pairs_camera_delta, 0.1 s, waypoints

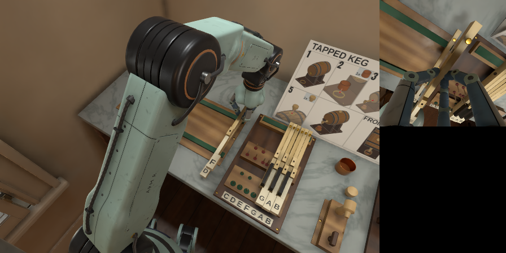R 184 -40 795, -1 55 83, 84 45 -29, 6, tips 0 -15 146, 5 7 143, -5 7 143. Base. Camera 743, -2 -55 -84

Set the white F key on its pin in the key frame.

position x=+66 y=+37 z=-25 rotation rx=+0.1 ry=+1.3 rz=-0.8 grip=+8 thumb thumb_x=+0 thumb_y=+24 thumb_z=-14 index index_x=-20 index_y=-16 index_z=-17 middle middle_x=+21 middle_y=-16 middle_z=-19 | base forward=+0 left=+0 turn_left=+0.0
